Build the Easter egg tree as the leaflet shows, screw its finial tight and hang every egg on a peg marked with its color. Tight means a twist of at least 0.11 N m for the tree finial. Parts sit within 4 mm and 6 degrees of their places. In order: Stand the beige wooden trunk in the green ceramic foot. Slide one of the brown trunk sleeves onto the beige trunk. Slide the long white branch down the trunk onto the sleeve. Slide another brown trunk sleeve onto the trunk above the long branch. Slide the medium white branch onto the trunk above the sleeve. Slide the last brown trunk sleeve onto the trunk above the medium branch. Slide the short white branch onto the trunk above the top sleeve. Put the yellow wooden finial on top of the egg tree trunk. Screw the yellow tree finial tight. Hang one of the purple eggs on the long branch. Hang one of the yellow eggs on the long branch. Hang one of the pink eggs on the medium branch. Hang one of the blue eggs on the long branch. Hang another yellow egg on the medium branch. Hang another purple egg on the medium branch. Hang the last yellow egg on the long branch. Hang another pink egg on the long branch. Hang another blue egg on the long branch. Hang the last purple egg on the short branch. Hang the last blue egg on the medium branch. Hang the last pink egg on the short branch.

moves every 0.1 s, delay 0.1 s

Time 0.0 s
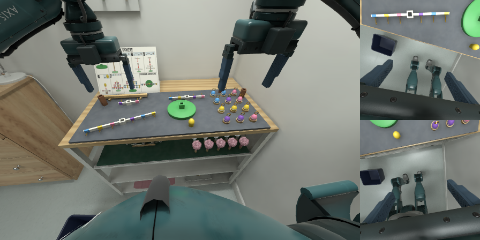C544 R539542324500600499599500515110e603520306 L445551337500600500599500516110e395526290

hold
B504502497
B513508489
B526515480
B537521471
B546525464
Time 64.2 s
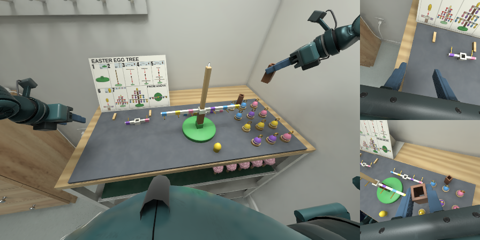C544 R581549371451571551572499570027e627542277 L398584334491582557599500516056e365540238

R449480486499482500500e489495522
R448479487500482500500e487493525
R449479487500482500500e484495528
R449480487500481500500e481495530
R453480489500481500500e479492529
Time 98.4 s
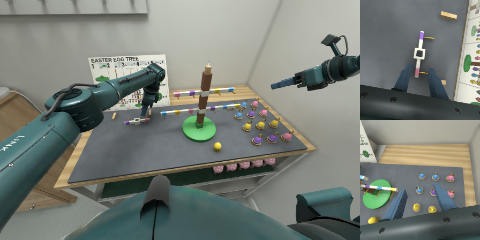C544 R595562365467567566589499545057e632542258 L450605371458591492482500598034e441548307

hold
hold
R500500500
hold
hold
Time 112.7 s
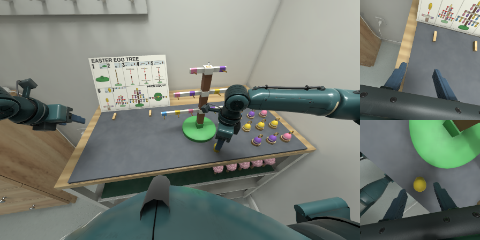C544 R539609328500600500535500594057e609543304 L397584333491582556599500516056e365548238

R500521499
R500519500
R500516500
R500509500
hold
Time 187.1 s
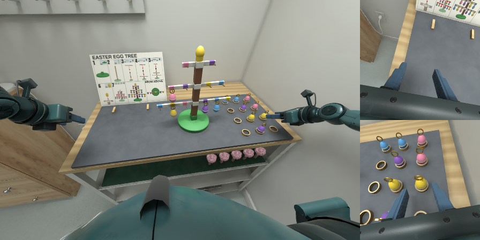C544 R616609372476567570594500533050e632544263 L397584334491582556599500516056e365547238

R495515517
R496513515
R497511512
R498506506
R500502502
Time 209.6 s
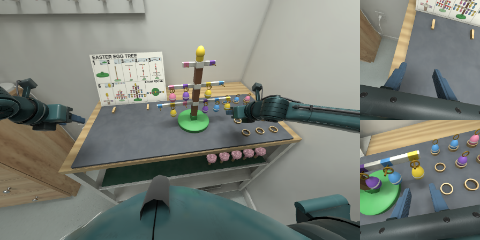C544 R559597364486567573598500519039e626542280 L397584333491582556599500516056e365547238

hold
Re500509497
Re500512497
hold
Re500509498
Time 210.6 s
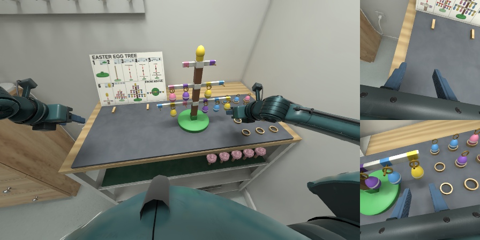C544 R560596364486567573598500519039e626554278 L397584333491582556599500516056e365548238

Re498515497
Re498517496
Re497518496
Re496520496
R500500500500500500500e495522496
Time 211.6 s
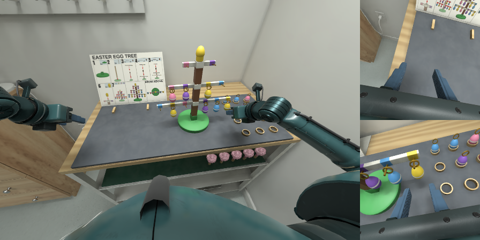C544 R560597364486567573598500519039e620576273 L397584333491582556599500516056e365547238

hold
hold
R515504504
R530508508501500500500
R541511511502501501500
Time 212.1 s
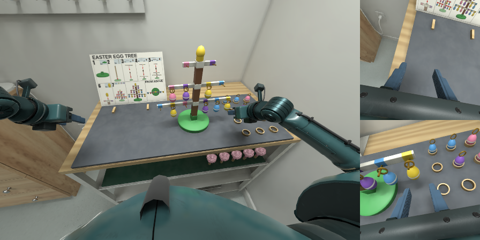C544 R564598365486567573598500519039e620577272 L397584333491582556599500516056e365548238

R548512514502501501500
R551511517502501500500
R549509520502501500512
R543505525503501501500
R537501529503501501500
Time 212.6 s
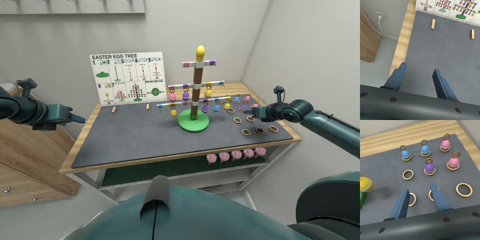C544 R589603375486564576598500518049e627566265 L397584333491582556599500515056e365548238

R538502531503501500500
R540505529504501500500
R536507522503501500500
R528508515502501500500
R515505507
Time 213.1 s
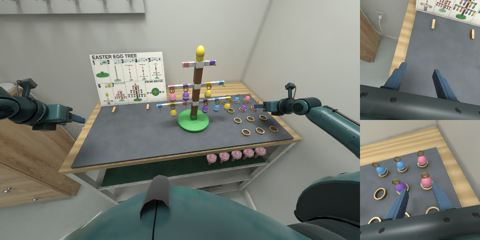C544 R609606389487559579599500516051e624569271 L397584333491582556599500516056e365548238

R505502502
hold
hold
R499506507500501500500
R498511514501502500500
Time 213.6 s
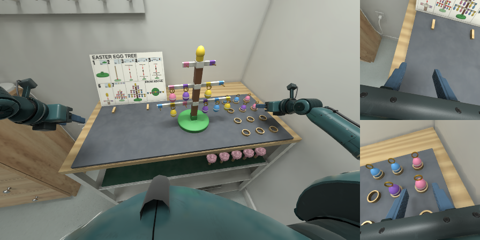C544 R612607391487559580599500516051e623571272 L397584333491582556599500516056e365548238

R497514517501502500500
R497514517
R497513515
R498511512
R499507507
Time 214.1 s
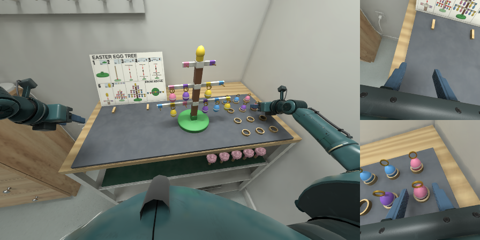C544 R610614399489558580599500514051e616578280 L397584333491582556599500516056e365548238

hold
hold
R500499500500501500460
R500500500500501500460
R500500500500500500460
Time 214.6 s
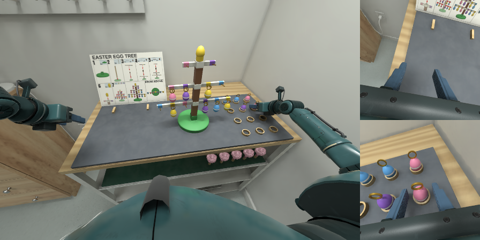C544 R610615400490558581599500513046e615579281 L397584333491582556599500516056e365548238

R500500500500499500460
hold
hold
R500498500
R500487499
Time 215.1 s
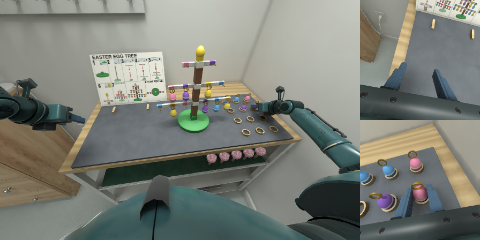C544 R610615400489558580599500514029e615579281 L397584333491582556599500516056e365548238

R498474498
R493468493
R486469487
R478471480
R472472475
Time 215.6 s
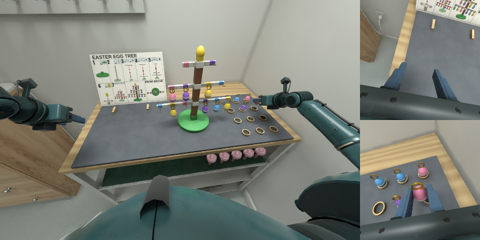C544 R606601396489558581599500513029e619574279 L397584333491582556599500516056e365548238

R469473472
R467473470
R466474470499499500500
R465476471
R462481471500499501500
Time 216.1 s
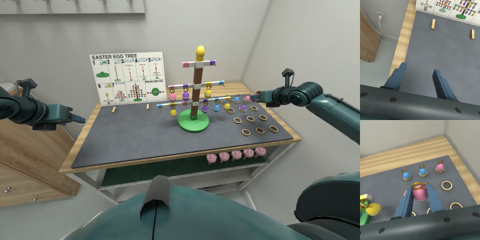C544 R588586381489558580599499514029e626565270 L397584333491582556599500516056e365548238

R459486471500499501500
R457494472500499500500
R456502474
R455510478500499500500
R454516481
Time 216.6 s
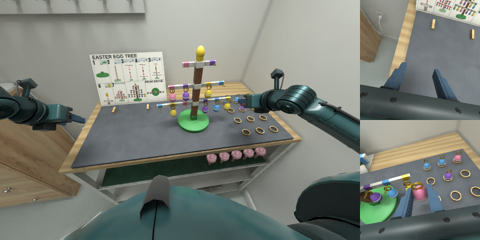C544 R566582365488558580599500515029e626566270 L397584333491582556599500516056e365548238

R453517486500499500500
R451515489500498500500
R449513492
R449510494
R449508495500499500500
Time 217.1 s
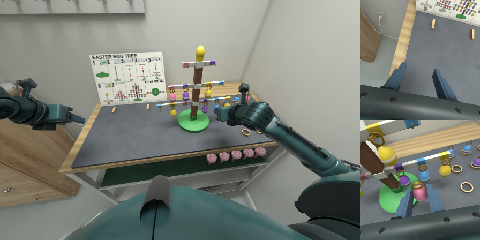C544 R539590358486558580599500517029e610587281 L397584333491582556599500516056e365548238

R448507497
R448506499
R451505500500499500500
R459503500
R471502500
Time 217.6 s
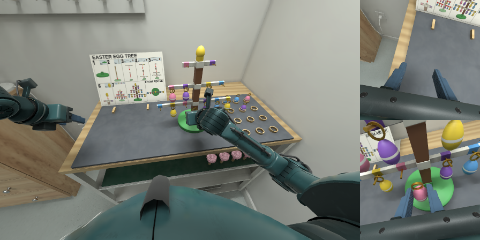C544 R512594357485558580598500518029e584599293 L397584333491582556599500516056e365548238

R485501500500499501500
R496500500
hold
hold
R498503509e500496505
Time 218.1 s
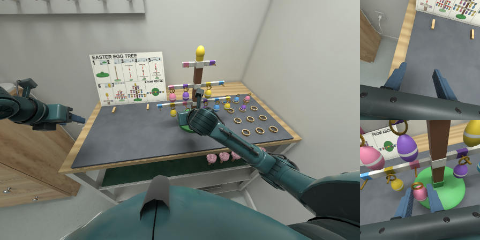C544 R506594357484558580598500519029e577600295 L397584333491582556599500516056e365548238

R497505518
R497505520
R497504517500500500500
R497505513
R498505509
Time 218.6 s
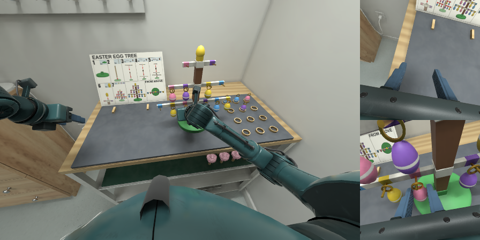C544 R504597365485558580598500519029e575598298 L397584333491582556599500516056e365548238

R499503505
R500501502500500500510
hold
hold
hold
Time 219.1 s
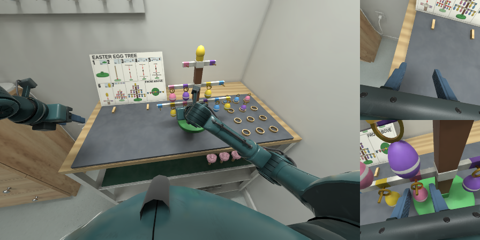C544 R504598367485558580598500519039e575598298 L397584333491582556599500516056e365548238

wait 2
R502498486
R505496473
R509491470
R512485475
R516477483499500500500
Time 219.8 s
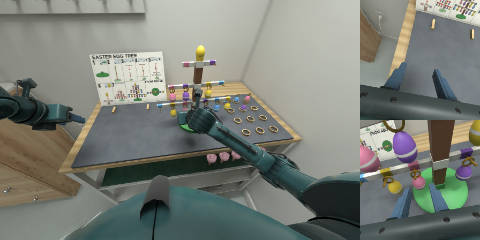C544 R506595358485558580598500519039e577600295 L397584334491582556599500516056e365548238

R519468492498499499500e510486510
R523459497e510480516
R526454499499499499500
R528453501
R528454502498499500500
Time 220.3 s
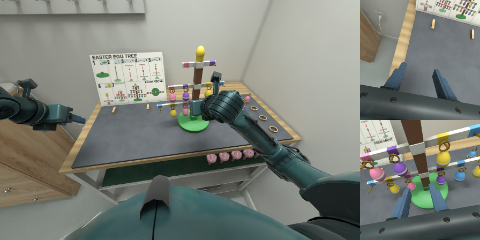C544 R518577353484560578598500520039e582593300 L397584334491582556599500516056e365548238

R531456504498499500500e522464516
R534460508498499499500e538454510
R539465513498498499500e546453498
R541472518497498499500e546458488
R543482523497498499500e537473482
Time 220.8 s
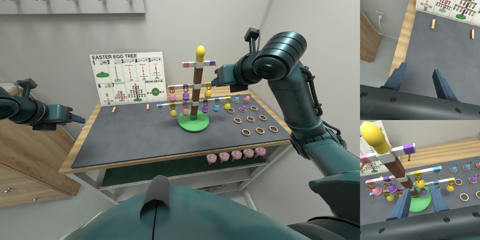C544 R536554357483563576597499523039e597572306 L397584333491582556599500516056e365548238

R544491527497498500512
R542503530497498500500
R539513532497498499500
R532525533498498499500
R526533533498498499500
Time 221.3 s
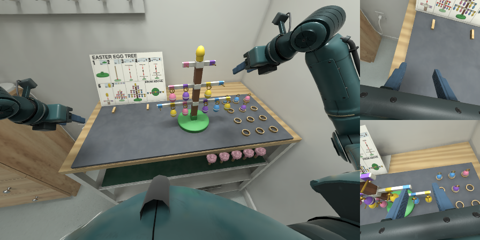C544 R558552373480568571596500527051e611565297 L397584333491582556599500516056e365548238

R521539531498499499500
R516543530498499499500
R512546528498499499500
R509548527498499499500
R507550526499499500500
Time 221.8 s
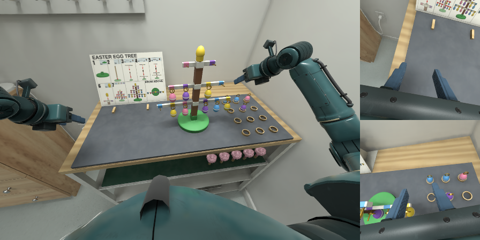C544 R569572389479571567595500530051e610571295 L397584333491582556599500516056e365548238

R505550525499499500500
R503551524499499499500
R501547522499499499500
R500539517499499499500
R499528513
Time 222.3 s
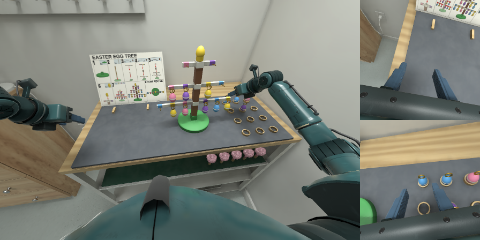C544 R573599403478573565595500532051e603578297 L397584333491582556599500516056e365548238

R499515507
hold
hold
hold
R497507506499499500500
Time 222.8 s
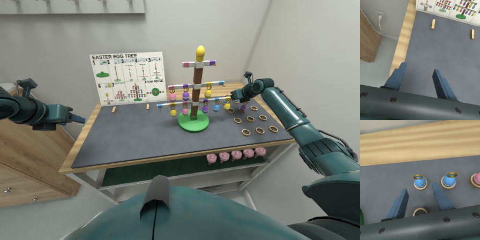C544 R573607406478573565595500532051e600580299 L397584333491582556599500516056e365548238

R495514513
R494516517500499500500
R494516516500499500500
R495513514
R496511512
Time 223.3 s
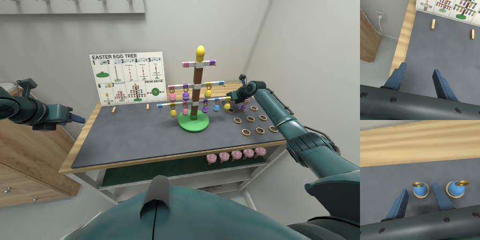C544 R570614413477574563594500534051e593580304 L397584333491582556599500516056e365548238

R498506507
R499502502
hold
R500500500500500500460
R500500500500500500460
R500499500500500500460
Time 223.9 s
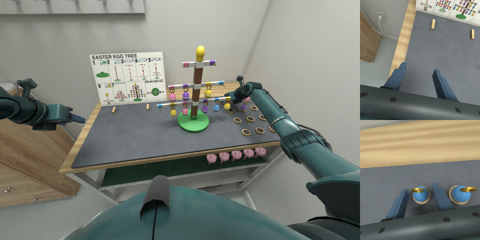C544 R569616416477574564594500534049e590580306 L397584333491582556599500516056e365548238

R500500500500500500460
R500500500
hold
R500498500
R500486499
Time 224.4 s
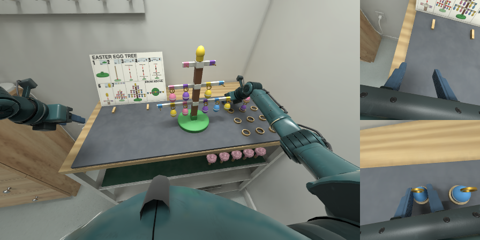C544 R569616416477574564594500534029e590580306 L397584333491582556599500516056e365548238

R501473497
R503465490
R505462482
R507462473
R508463466
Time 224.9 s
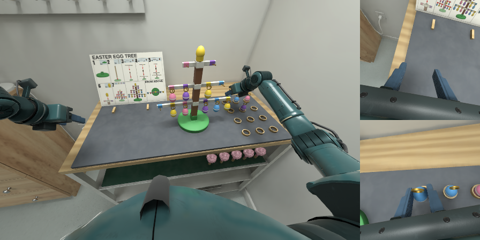C544 R571600410477573564594500534029e595577304 L397584333491582556599500516056e365548238

R508462464
R507463464e528487479
R504466462
R500469460
R492477458
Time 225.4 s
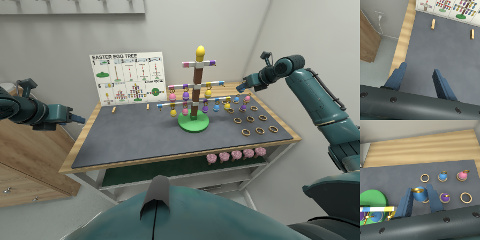C544 R574580390477573564594500534029e611572293 L397584334491582556599500516056e365548238

R484485458500499500500
R476496460
R469504461499499501500
R464512464
R462517468
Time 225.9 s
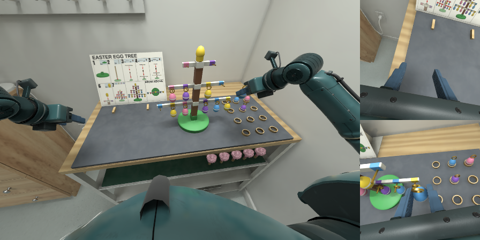C544 R563575368476573564594500535029e619569283 L397584333491582556599500516056e365548238

R460521471
R459523473
R458523476
R458523478
R456521480500499500500
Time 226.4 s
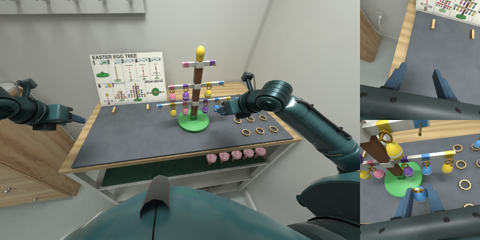C544 R541587353476573564594500535029e614577284 L397584333491582556599500516056e365548238

R455519483
R452517486
R450514490
R450511494
R449508498
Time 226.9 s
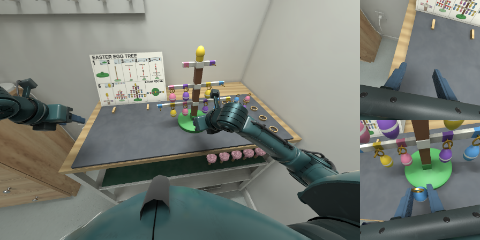C544 R515596345476573564594500535029e595591293 L397584333491582556599500516056e365548238

R448503502
R448499506500499500500
R449496511
R453494513
R462493512
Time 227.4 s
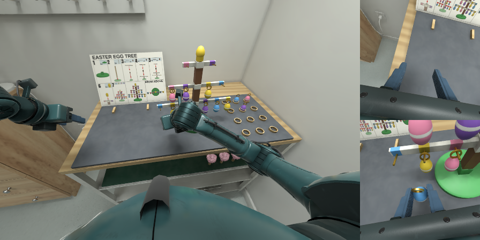C544 R487597348476573563593500536029e566595304 L397584333491582556599500516056e365548238

R473494510
R486497506e489494506
hold
hold
hold
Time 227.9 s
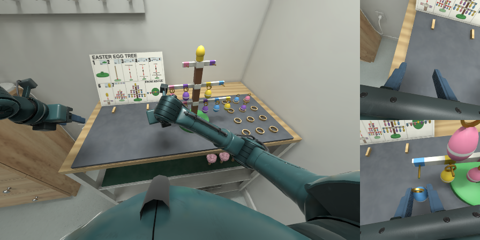C544 R477595351475573563593500536029e555592308 L397584333491582556599500516056e365548238

R499502509
R498504519
R497505521
R497504517
R498505513
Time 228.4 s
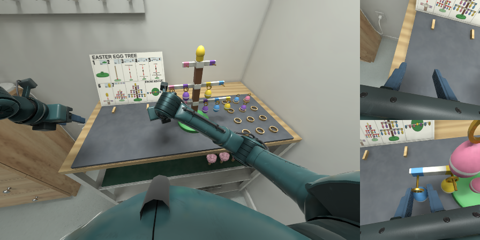C544 R476597358475573563593500536029e554591308 L397584333491582556599500516056e365548238

R498505510
R499504506
R500501502500500500510
R500500500500500500509
hold
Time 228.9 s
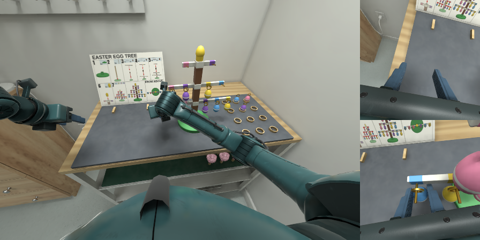C544 R475598362475573563593500536034e554590309 L397584333491582556599500516056e365548238

hold
hold
hold
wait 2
R503499487
R506498475
